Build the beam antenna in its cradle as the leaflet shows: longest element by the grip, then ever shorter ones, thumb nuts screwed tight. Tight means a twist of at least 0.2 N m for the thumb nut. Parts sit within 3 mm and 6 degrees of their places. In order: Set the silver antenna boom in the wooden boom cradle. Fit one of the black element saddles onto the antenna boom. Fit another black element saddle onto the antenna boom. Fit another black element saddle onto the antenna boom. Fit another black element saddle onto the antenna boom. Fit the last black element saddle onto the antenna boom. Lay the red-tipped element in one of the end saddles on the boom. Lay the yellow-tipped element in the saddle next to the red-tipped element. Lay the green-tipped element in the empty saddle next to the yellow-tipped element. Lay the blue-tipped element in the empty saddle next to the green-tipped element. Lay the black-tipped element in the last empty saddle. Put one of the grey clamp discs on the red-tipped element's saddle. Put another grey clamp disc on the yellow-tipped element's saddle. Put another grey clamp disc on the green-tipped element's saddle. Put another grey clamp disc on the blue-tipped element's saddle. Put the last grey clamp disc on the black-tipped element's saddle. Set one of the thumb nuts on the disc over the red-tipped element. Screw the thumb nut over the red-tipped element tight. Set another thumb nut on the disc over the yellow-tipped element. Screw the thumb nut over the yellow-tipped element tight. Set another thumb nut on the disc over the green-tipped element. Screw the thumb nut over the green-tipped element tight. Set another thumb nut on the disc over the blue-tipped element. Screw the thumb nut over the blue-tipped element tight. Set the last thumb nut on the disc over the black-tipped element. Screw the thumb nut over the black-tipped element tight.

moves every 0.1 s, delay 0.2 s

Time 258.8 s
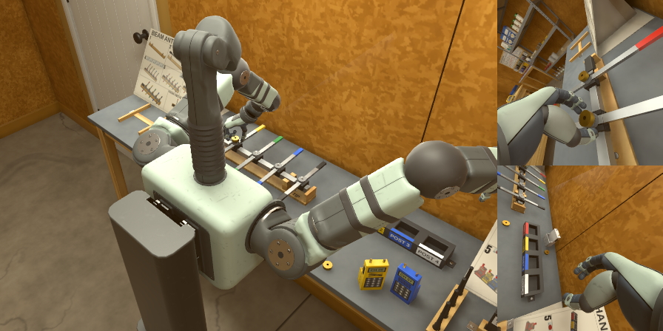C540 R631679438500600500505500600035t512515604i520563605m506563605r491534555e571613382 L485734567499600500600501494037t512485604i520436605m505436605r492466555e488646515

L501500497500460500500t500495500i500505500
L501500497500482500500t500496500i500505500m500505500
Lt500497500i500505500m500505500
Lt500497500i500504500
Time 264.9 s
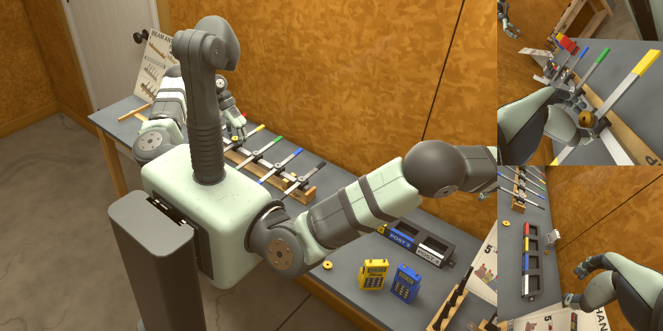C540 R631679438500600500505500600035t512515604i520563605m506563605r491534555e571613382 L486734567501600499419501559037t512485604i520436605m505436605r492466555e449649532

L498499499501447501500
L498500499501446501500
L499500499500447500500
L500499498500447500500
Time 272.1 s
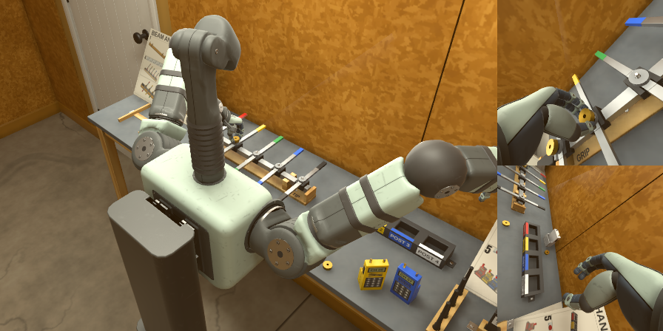C540 R631679438500600500505500600035t512515604i520563605m506563605r491534555e571613383 L485735568500600499440499420017t515475604i520444605m504448604r492465548e457625520

L499500500500525500500
L499500500500517500500
L499500500500507500500t498470486m501509496r500499500
hold
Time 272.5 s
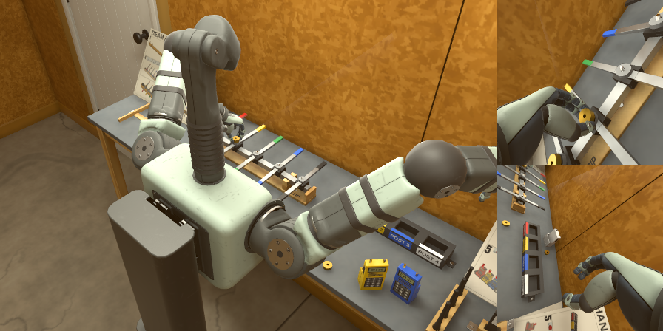C540 R631679438500600500505500600035t512515604i520563605m506563605r491534555e571613382 L485735568499600499417499444016t515475604i520444606m504448604r491464547e452628523

hold
L500500498500489500500t499473489i497518494m500508497
L500500497500479500500t498487496i499508498m500504499
L500500498500480500500t501500500i500499500m500501500
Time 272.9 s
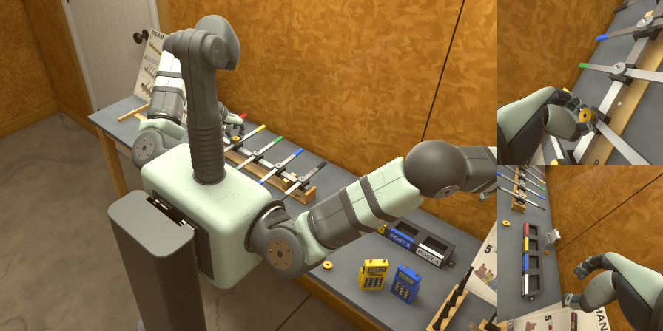C540 R631679438500600500505500600035t512515604i520563605m506563605r491534555e571613383 L485735568500600499419499441017t514475604i520444606m505448605r491464547e453627522

L500500499500485500500t502501500m500501499
L500500499500487500500m500500499
L500500498500488500500t502500500i500499500
L499499499500493500500t502501500i500498500m499499500
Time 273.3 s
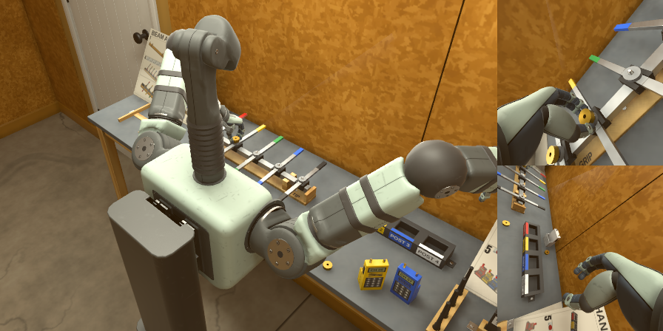C540 R631679438500600500505500600035t512515604i520563605m506563605r491534555e571613383 L485735568500600499435499424021t513478605i520443606m506446605r491464547e457625520

L499499499t502505500i500494500m499495500r500501501
Lt501509499i500492500m499490500r500501504
Lt499507500i500495500m500492500r500501504
Lt498503500i500499500r500501505
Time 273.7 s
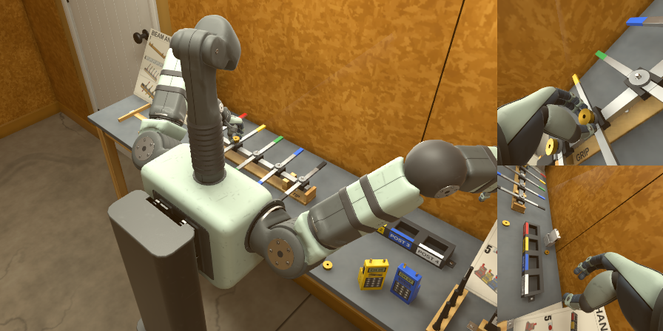C540 R631679438500600500505500600035t512515604i520563605m506563605r491534555e571613382 L485735567500600499442499418028t515481605i520439606m505443605r491464547e458624519

Lm501499500r500501504
Lr500501504
L498500501
hold
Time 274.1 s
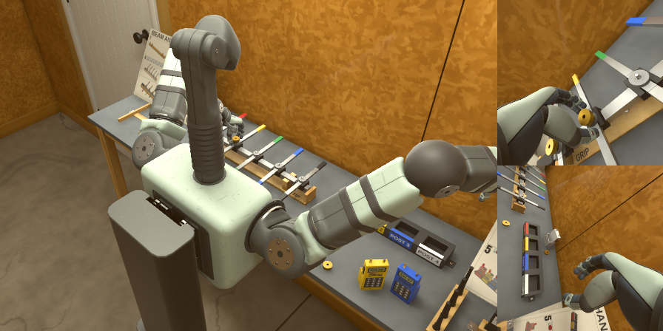C540 R631679438500600500505500600035t512515604i520563605m506563605r491534555e571613382 L485735567500600499442499418037t513486605i520436606m505436605r491466553e458624519

hold
hold
L500499498501479501500t500496500i500505500m500503501
L501498497501460501500t500493500i500508500m500506501
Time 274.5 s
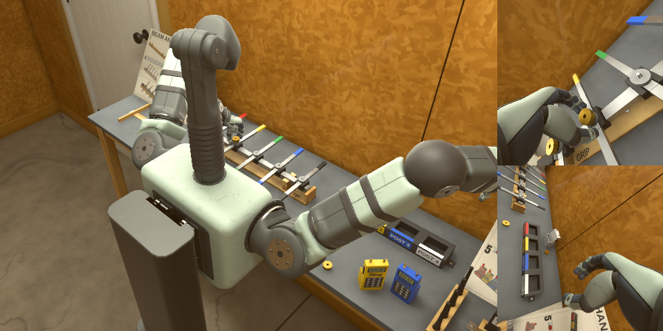C540 R631679438500600500505500600035t512515604i520563605m506563605r491534555e571613382 L485735568500600499442499418037t513485605i520436606m506436605r491466555e458624520

L502497498502469500500t500490500i500506500m500509500
L501498499502487500500t500495500i500507500m500506500
L499499500t500496500i500505500m500506500
Lt501492498i499505499m500505498
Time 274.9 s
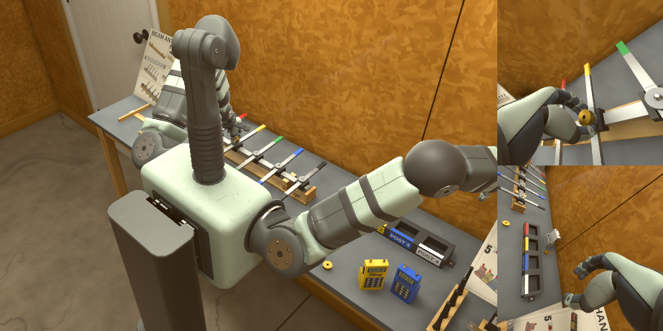C540 R632679438500600500505500600035t512515604i520563605m506563605r491534555e571613383 L486734567500600500479500402023t513478605i520443606m506443606r491466555e468623515

Lt502480493i498509496m499510495r500500498
hold
L498500499500507500500t502477491i498511496m499510495r500500498
L498500500499523500500m500510496r500500498
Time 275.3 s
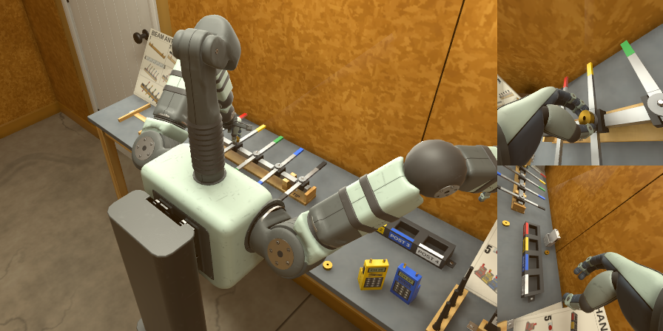C540 R631679438500600500505500600035t512515604i520563605m506563605r491534555e571613382 L486735567500600500480500402019t513476604i520445605m505445605r491466554e468623515

L497500501498535500500t502477492i498512497r500500498
L497500501499540499500t500476490i498513496m500512495r500500498
L498500501500535499500t498473489i498515495m500512495r500500498
L499500500500519499500t495472488i498517494m500512495r500500498
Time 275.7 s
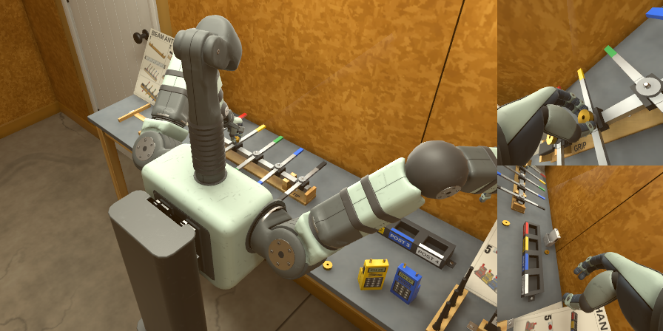C540 R631679438500600500505500600035t512515604i520563605m506563605r491534555e571613382 L485735567499600499438499421017t519475604i520445605m505447604r491466551e457624520

Lt492473488r500499498
L500499499500501500500t490473488m500510496r500499498
Lr500499498
Lt489473487r500499498
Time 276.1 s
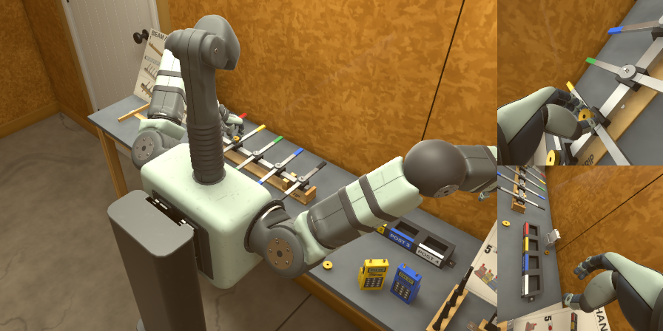C540 R631679438500600500505500600035t512515604i520563605m506563605r491534555e571613383 L485735568500600500426500432015t522474604i519445605m504448604r491465549e454626521

hold
Lt488473487m501510495r500499499
hold
Lt487473487i498516494
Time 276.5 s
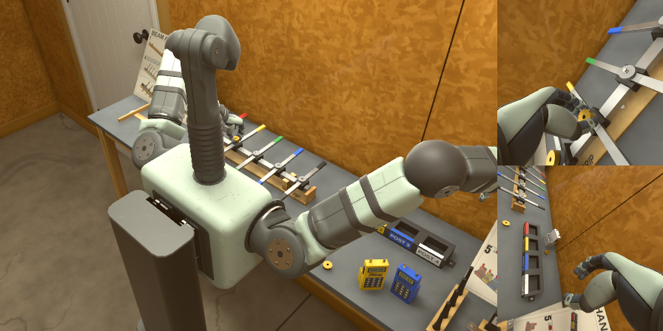C540 R631679438500600500505500600035t512515604i520563605m506563605r491534555e571613382 L485735568500600500426500432016t521474604i520445605m504448604r491464547e454626521

hold
hold
L498499502500511500500
L498500503500522500500t488473487
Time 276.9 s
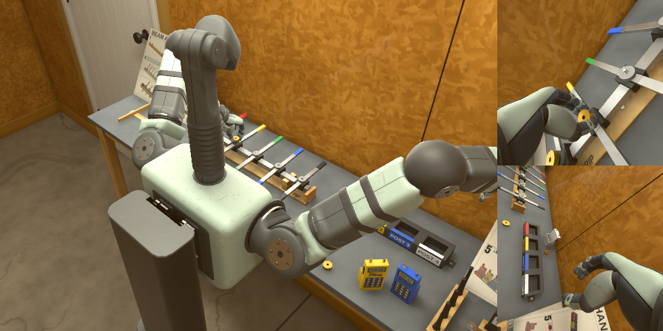C540 R631679438500600500505500600035t512515604i520563605m506563605r491534555e571613382 L485735567500600500427500432017t518475604i519445605m505446605r491464547e454626521

L498500503500526500500
L498499502500524500500
L498500502500516499500
hold
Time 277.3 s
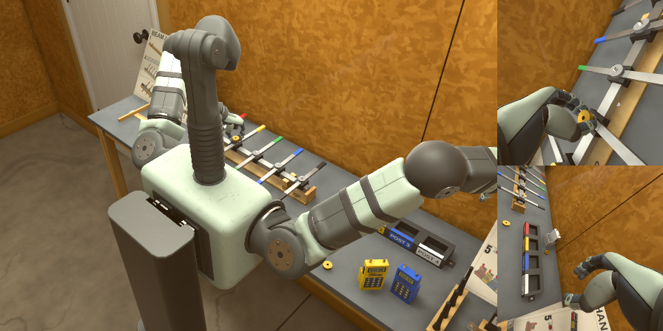C540 R631679438500600500505500600035t512515604i520563605m506563605r491534555e571613382 L485734568499600499408499460017t518475604i519445605m505446605r491464547e451630524

L498499502501502500500
hold
L498500502500499500500t492478491i499511497m500509497
L499500500500490500500t496493498i500504499m500503499
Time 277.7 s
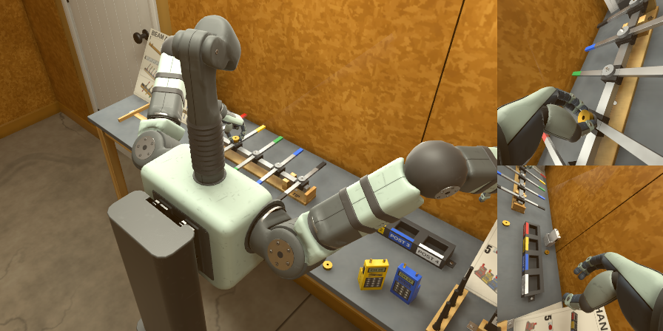C540 R631679438500600500505500600035t512515604i520563605m506563605r491534555e571613383 L485735568500600500406499465017t518475604i519445605m505446605r491464547e451631525

L499499499501481500500t500501500i500499500m500499500
L499500498500481500500
L499500499500485500500i500499500m500499500
L499499499500487500500t500500499i500499500
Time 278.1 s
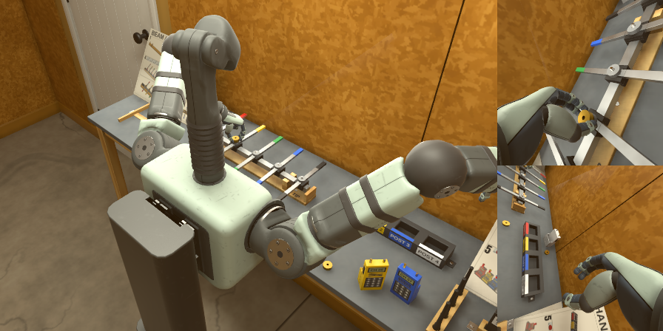C540 R631679438500600500505500600035t512515604i520563605m506563605r491534555e571613383 L485735568500600500417499444021t518478604i519444605m505445605r491464547e452628523

L499499499500489500500t500502500i500497500m500497500
L500499499500493500500t498507500i500492500m500493500r500501502
Lt496508500m500492500r500502505
Lt496506500i500496500m500495500r500502505
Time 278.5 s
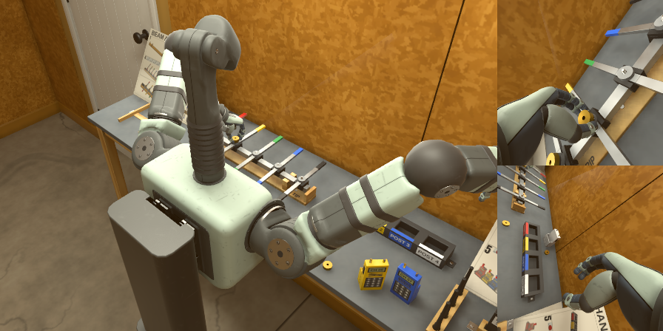C540 R631679438500600500505500600035t512515604i520563605m506563605r491534555e571613383 L485735568500600499426499432024t518479604i519442605m505443605r491464547e454626521

Lt497502500r500501505
Lr500501504
hold
L499497499
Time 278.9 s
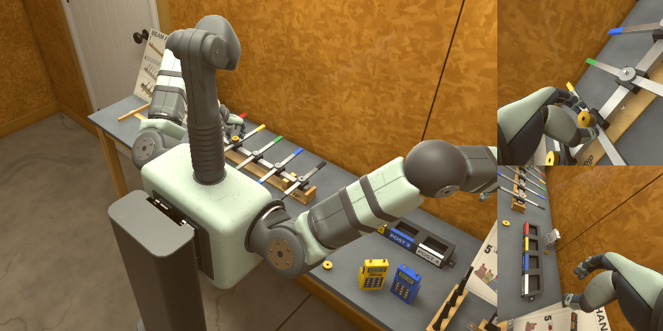C540 R631679438500600500505500600035t512515604i520563605m506563605r491534555e571613382 L485734567500600499427499431037t514485604i519436605m505436605r491466553e455626521

L500488498r500500501
L503481495500502500500t499500500
L513482484500506500500
L523488472500511500500
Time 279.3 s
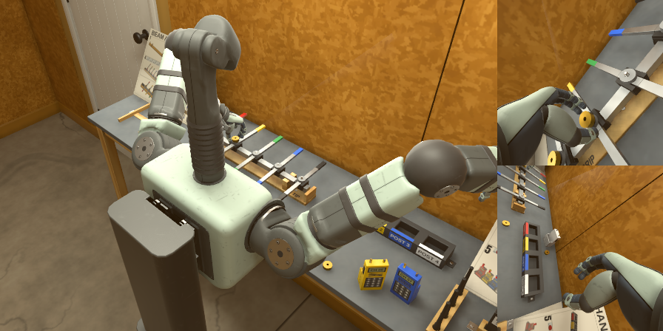C540 R631679438500600500505500600035t512515604i520563605m506563605r491534555e571613382 L486730567500600499426499432036t513485604i519436605m505436605r491467555e454622519

L529491465500513500500
L532491463500514500500
L533492462500515500500
L532492462500515500500
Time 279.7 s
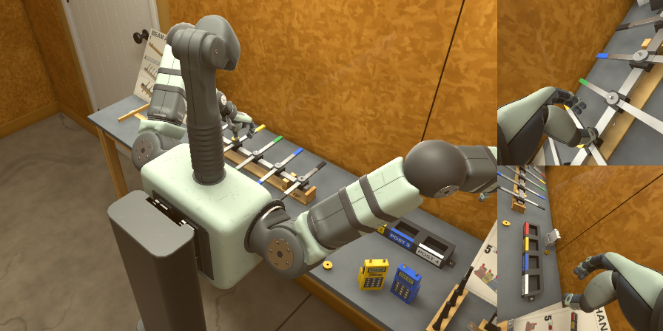C540 R631679438500600500505500600035t512515604i520563605m506563605r491534555e571613383 L497726555499600500417499445036t513485604i519436605m505436605r491466555e460617513

L532492462500515500500
L532492462500515499500
L532494463500515499500
L532497463499515500500
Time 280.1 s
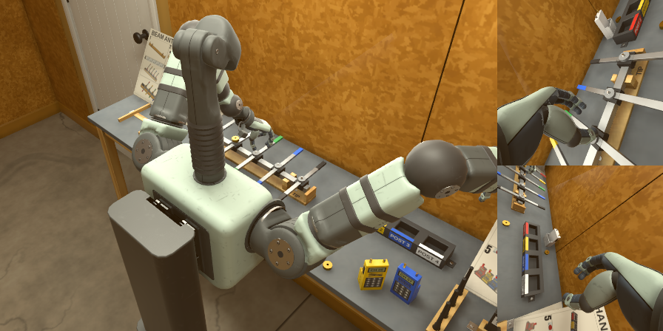C540 R631679438500600500505500600035t512515604i520563605m506563605r491534555e571613382 L513722536499600500405500468036t513485604i519436605m505436605r491466555e468613505

L531502463499514500500
L532508463500514500500
L531513464500514499500
L530516465500514499500
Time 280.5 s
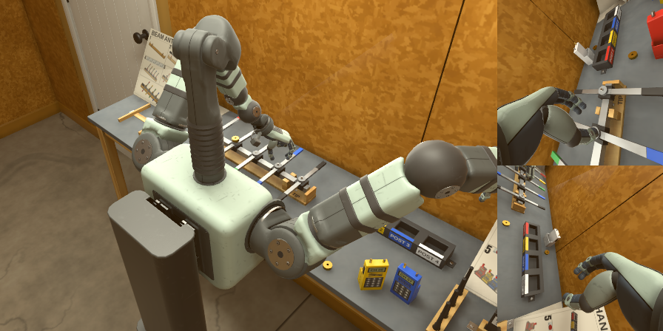C540 R631679438500600500505500600035t512515604i520563605m506563605r491534555e571613383 L528723519499600500400499490036t513485604i519436605m505436605r491466555e478614499

L529517465500514500500
L530518465500514500500
L530518465500514499500
L529517464500514499500e521522496
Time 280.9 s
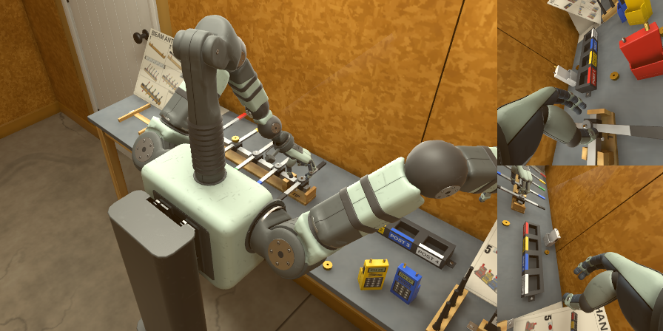C540 R631679438500600500505500600035t512515604i520563605m506563605r491534555e571613383 L540730505499600500400499509036t513485604i519436605m505436605r491466555e489621496

L528517465500514500500e515523503
L528516467500513500500e514525505
L522512474500510499500e512521503
L515509481500507499500e508517503
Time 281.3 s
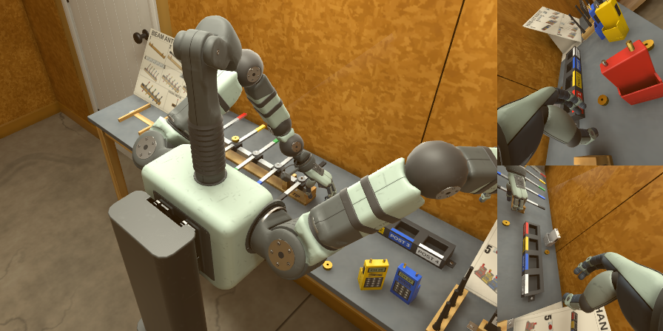C540 R632679438500600500505500600035t512515604i520563605m506563605r491534555e571613382 L556739488499600501406499533036t513485604i519436605m505436605r491466555e497631495

L507504491500504500500e504511503
hold
L498499500
hold
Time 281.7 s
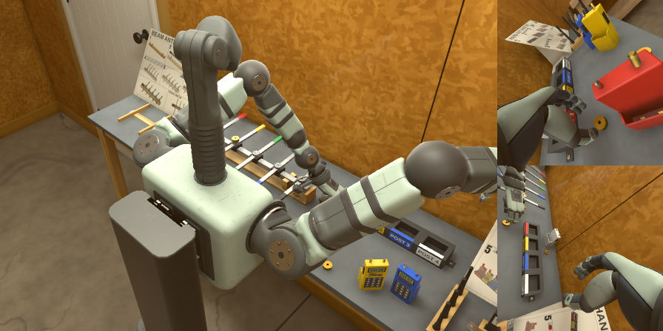C540 R632679438500600500505500600035t512515604i520563605m506563605r491534555e571613382 L560742482499600501408499540036t513485604i519436605m505436605r491466555e499635496

hold
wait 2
L498499501
hold
hold
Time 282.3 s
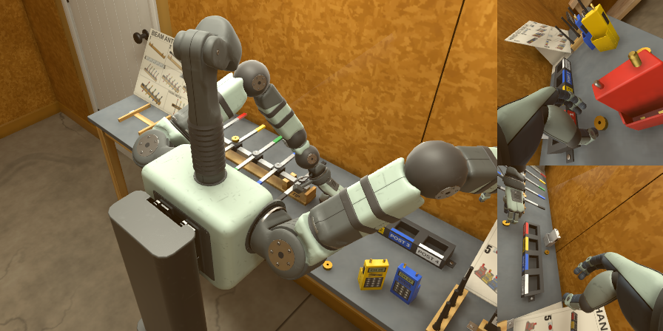C540 R632679438500600500505500600035t512515604i520563605m506563605r491534555e571613382 L560742483499600501408499539036t513485604i519436605m505436605r491466555e499635496

hold
L500510500500500499500
L501520500
L501521500499500499500
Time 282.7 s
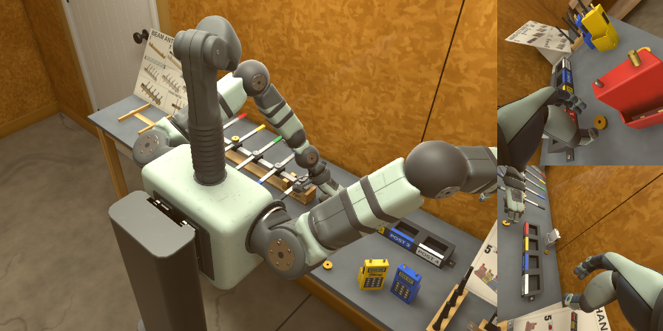C540 R631679438500600500505500600035t512515604i520563605m506563605r491534555e571613382 L560742483500600501408499539036t513485604i519436605m505436605r491466555e500637497

L500518501
L498514501
L498509500t500499500i500502500m500501500
L498505499t500495500i500505500m500505500
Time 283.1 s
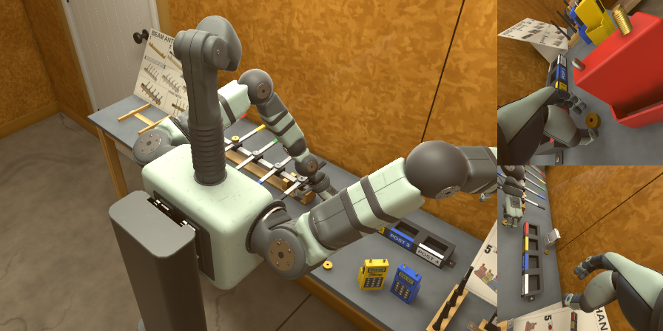C540 R632679438500600500505500600035t512515604i520563605m506563605r491534555e571613382 L561751483500600499408500539036t513485604i519436605m505436605r491466555e502644498

L499502499
Li501505500m500505500
Lt500497500i500505500m500505500
Lt500497500i500504500
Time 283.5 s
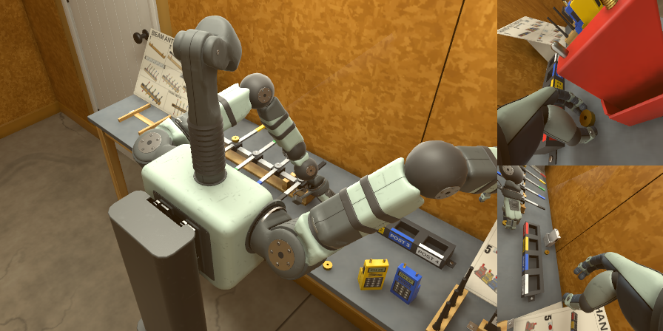C540 R631679438500600500505500600035t512515604i520563605m506563605r491534555e571613382 L561753483501600500408501539028t513481604i519441605m505441605r491466555e502646498

Lt500497500
Lt500496499i500503499m500502499
Lt501484495i499509497m500507497r500499498
R498500501 L498498500t503474491i498514495m500511495r500500497
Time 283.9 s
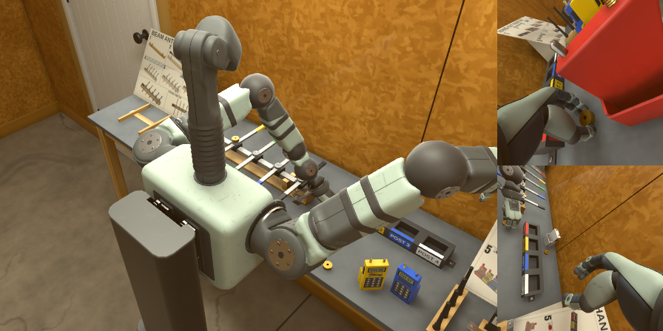C540 R631679438500600500505500600035t512515604i520563605m506563605r491534555e571613382 L561753483500600500408501539022t512479604i520444605m505445605r491466555e502646498

R495509509 L497489501500498500500t503477492i498512496
R492520519500500501500 L495479504500495500500t502481494m500508497r500500498
R490530527500500502500 L487474514500485500500t501488497i499509498m500505499r500500498
R489536533 L479473524500474500500t501490497i499507498m500504499r500500498
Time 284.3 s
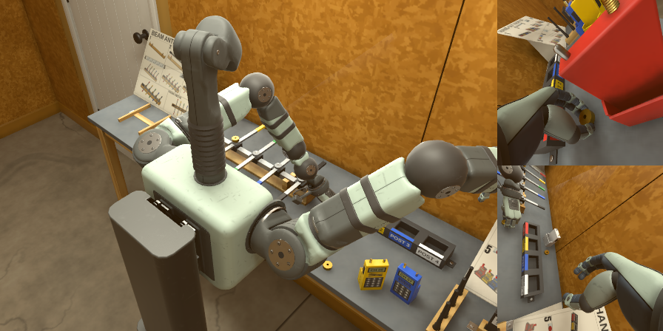C540 R630684442499600500505500600035t512515604i520563605m506563605r491534555e572614385 L560749484500600500407500536018t513477604i520445605m505447604r491466552e501641498

R487538535500500501500 L474472528500468500500t501490498m500503499r500500498
R487538535501500502500 L472471530500465500500t501491498i499506499r500499498
R488538535501500502500 L471471531500464500500t501491498r500499498
R489538534 L471471531500464500500t501491498r500499498
